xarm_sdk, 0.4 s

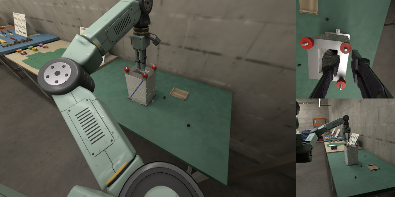R 718 196 296, 1 1 -100, -99 13 -1, 26. Base. Camera 233 23 572, 67 20 -71, 28 -96 0
arm.set_servo_cartesian([718.3, 196.3, 296.5, -179.7, 0.5, -97.3])
arm.set_gripper_position(184)
base.move(0.0, 0.0, 0.0)

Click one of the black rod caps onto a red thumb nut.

arm.set_servo_cartesian([755.8, 113.4, 293.0, -179.9, -0.2, -96.7])
base.move(0.2, 0.1, 0.0)
